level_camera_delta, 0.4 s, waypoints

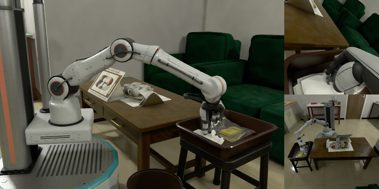R 318 509 1165, 0 100 1, 29 -1 96, 0, tips 22 56 175, 33 76 177, 9 75 177, -14 61 79, -31 59 72. Base. Camera 490, 0 27 96, 100 -1 0

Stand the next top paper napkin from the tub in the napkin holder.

R499506500500499499500t501508497i499496498m500499499r500501500l501500501 B500500500
